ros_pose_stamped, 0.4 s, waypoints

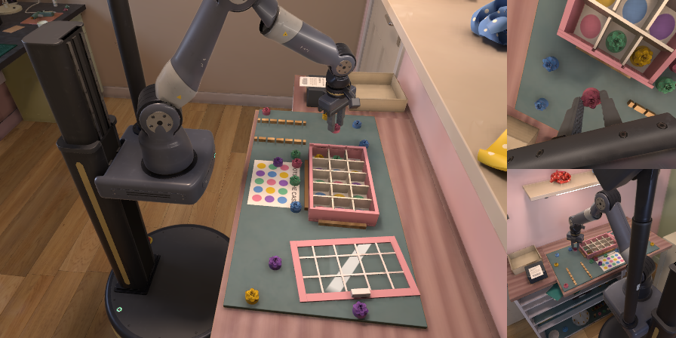R 548 164 96, 11 11 -99, -70 -69 -15, 28. Base. Camera 391 -794 734, -8 75 -66, 99 10 0
pose: {position: {x: 0.5478, y: 0.1644, z: 0.0962}, orientation: {x: -0.920, y: 0.384, z: -0.027, w: 0.073}}
gripper: {position: 0.0281}
base: {forward: 0.0000, left: 0.0000, turn_left: 0.000}

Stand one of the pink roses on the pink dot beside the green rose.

pose: {position: {x: 0.5951, y: 0.0848, z: 0.0912}, orientation: {x: -0.914, y: 0.381, z: -0.050, w: 0.131}}
gripper: {position: 0.0265}
base: {forward: 0.0000, left: -0.0002, turn_left: 0.000}
